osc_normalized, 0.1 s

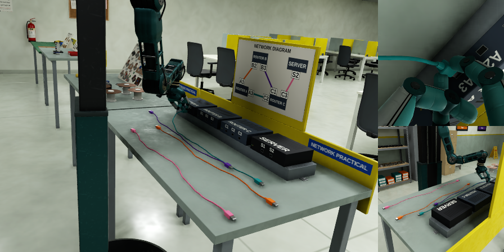R 350 328 931, 50 24 -83, 75 37 56, 22, tips 0 29 107, 18 10 157, -7 4 153. Base. Camera -152 -1222 1369, 31 90 -30, 95 -31 7

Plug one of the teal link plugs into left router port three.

[0.022, 0.001, -0.002, 0.000, 0.000, 0.000, 0.90, 0.000, 0.000, 0.000, 0.000, 0.000, 0.000, 0.000, 0.000, 0.000, 0.000, 0.000, 0.000]
